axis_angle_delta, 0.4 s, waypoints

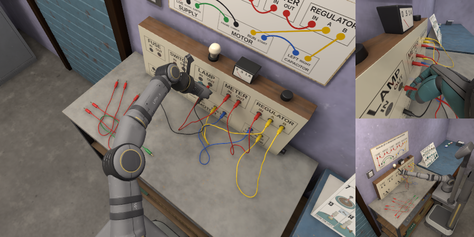R 656 210 994, 68 17 -72, -3 -97 -25, 2, tips 13 29 104, 13 48 105, 5 38 52. Base. Camera 143 -58 1739, 40 32 -86, 62 -79 0

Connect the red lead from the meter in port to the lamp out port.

position: 0.5 0.1 0.1; rotation: 0.46 -0.88 -0.07 0.1; gripper: 0.0; thumb: 0.3 1.9 -0.8; index: 0.4 -2.1 -1.0; middle: 0.0 0.0 0.0
base: 0.0 0.0 0.0
